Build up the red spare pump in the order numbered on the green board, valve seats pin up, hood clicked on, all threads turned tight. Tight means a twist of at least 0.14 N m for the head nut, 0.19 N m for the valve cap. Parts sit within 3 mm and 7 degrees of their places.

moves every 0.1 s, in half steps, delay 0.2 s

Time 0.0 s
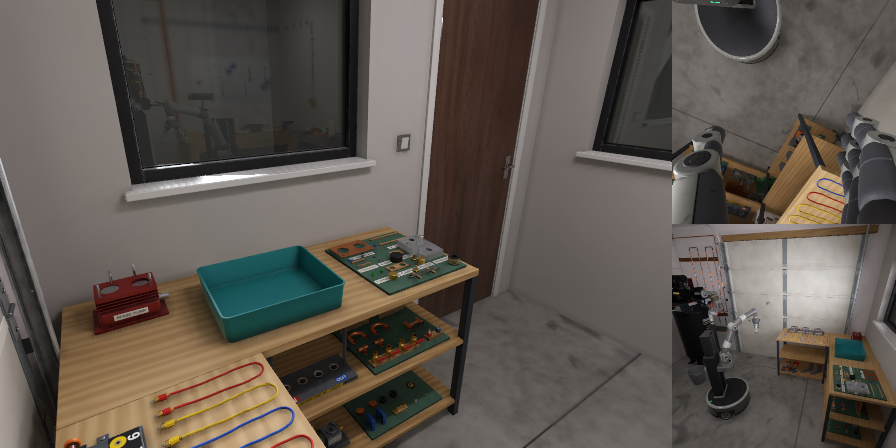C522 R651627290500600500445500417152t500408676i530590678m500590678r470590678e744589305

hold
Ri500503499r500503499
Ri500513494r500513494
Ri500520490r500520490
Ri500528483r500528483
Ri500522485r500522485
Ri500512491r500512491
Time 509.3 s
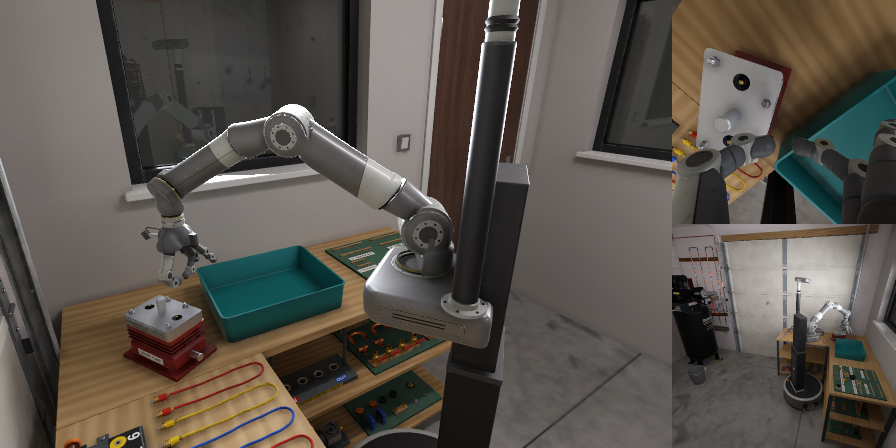C522 R390645497499600500523500597019t500477658i530622660m500520660r470625657e476533472

R589512555500502497500
R589512555i500504496
R590512556
R589510555501502499500
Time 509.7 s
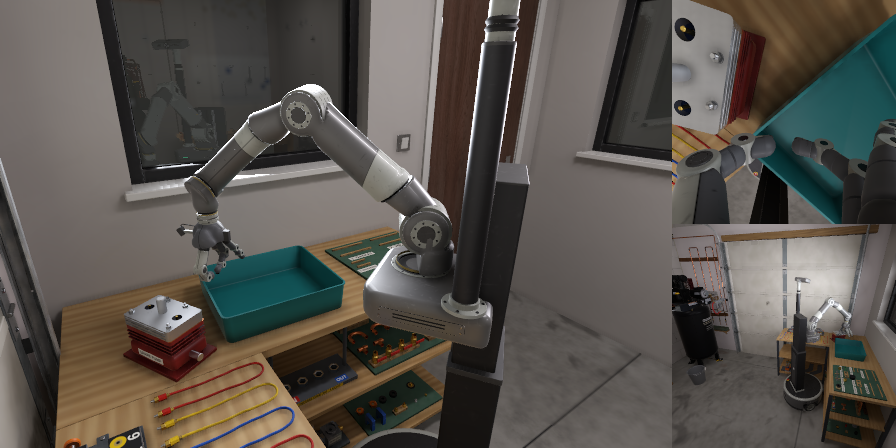C522 R410647509499600500524500597019t500477658i530622660m500520660r470625657e485522477

R587510553i500503497
R589512555499502499500
R587512556i500503497
R587512556e536484535
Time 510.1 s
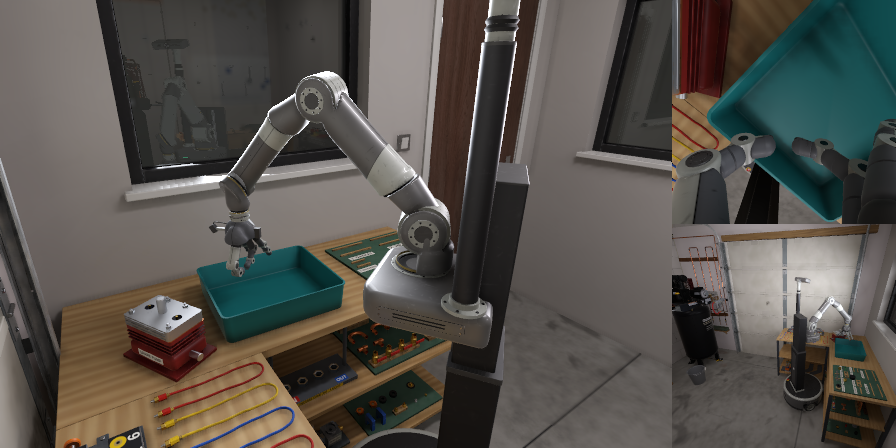C522 R430650522499600500525500597019t500477658i530622660m500520660r470625657e493516482

R589512555501502499500
R590510554
R589510552i500503497
R587512553500502500500
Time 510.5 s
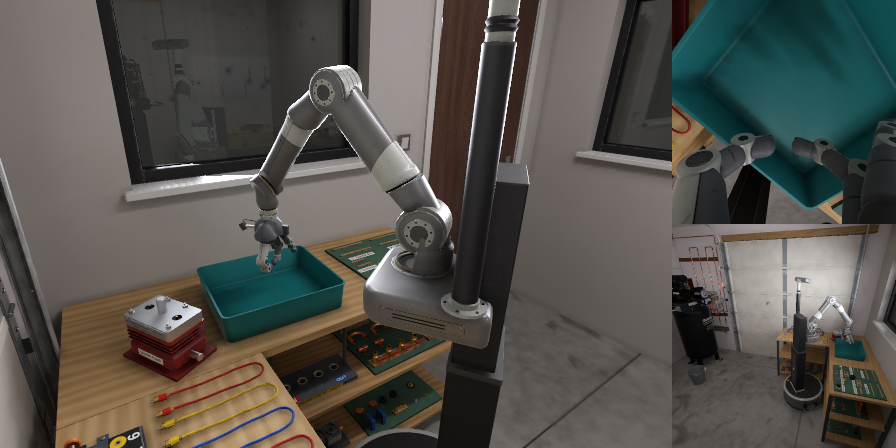C522 R449653534500600500526500597019t500477658i530621660m500520660r470625657e501512490

R587512556
R589512555i500503497
R587512553
R589512555501502499500i500503497
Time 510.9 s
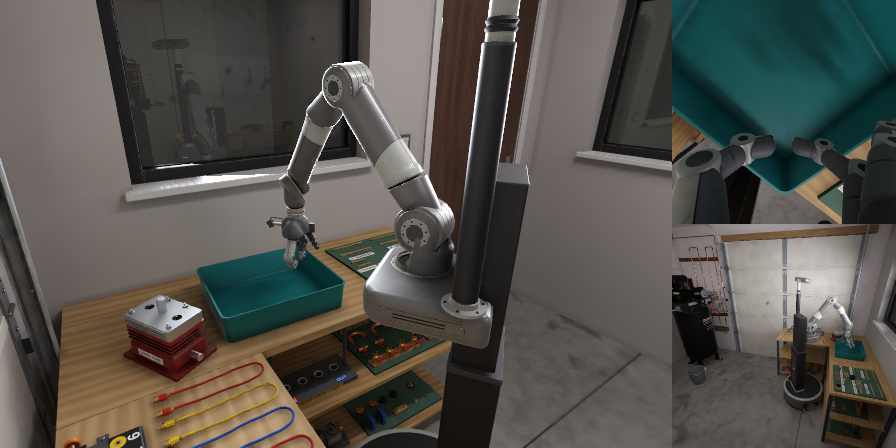C522 R469655547499600500527500596019t500477658i530620661m500520660r470625657e509510497

R589512555i500503497
R590512554499502499500i500503497
R587514553i500503497
R586520555500502500500i500503497
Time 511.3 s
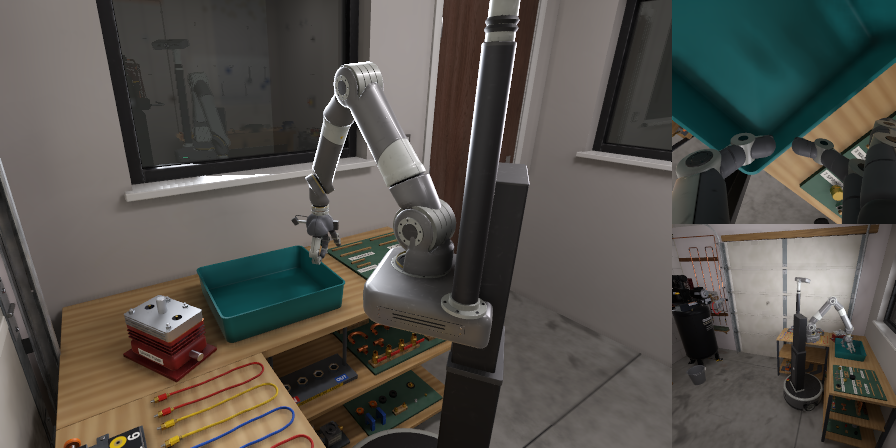C522 R489658559500600500528500596019t500477658i530618663m500520660r470625657e516510505

R586526552
R586530552501502499500i500505496
R583532552i500506495
R583536552
